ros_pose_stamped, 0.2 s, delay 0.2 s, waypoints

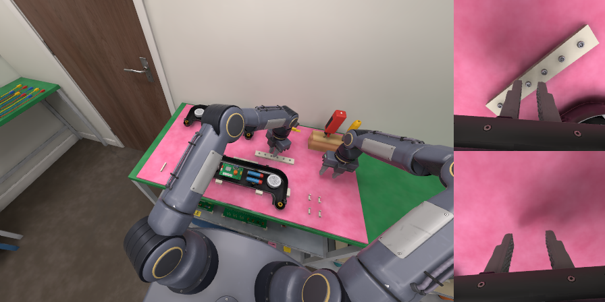R 529 -294 63, 0 0 -100, -2 -100 0, 43. L 584 -52 54, 0 0 -100, -71 -71 0, 20. Base. Camera 46 20 716, 58 17 -80, 29 -96 0
right_pose: {position: {x: 0.5290, y: -0.2936, z: 0.0633}, orientation: {x: -1.000, y: 0.009, z: 0.001, w: 0.001}}
right_gripper: {position: 0.0426}
left_pose: {position: {x: 0.5837, y: -0.0519, z: 0.0540}, orientation: {x: -0.923, y: 0.384, z: 0.002, w: 0.000}}
left_gripper: {position: 0.0197}
base: {forward: 0.0000, left: 0.0000, turn_left: 0.000}

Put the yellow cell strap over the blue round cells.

right_pose: {position: {x: 0.5291, y: -0.2935, z: 0.0634}, orientation: {x: -1.000, y: 0.010, z: -0.001, w: 0.001}}
left_pose: {position: {x: 0.5836, y: -0.0517, z: 0.0541}, orientation: {x: -0.923, y: 0.384, z: 0.002, w: 0.000}}
base: {forward: -0.0003, left: 0.0000, turn_left: 0.000}
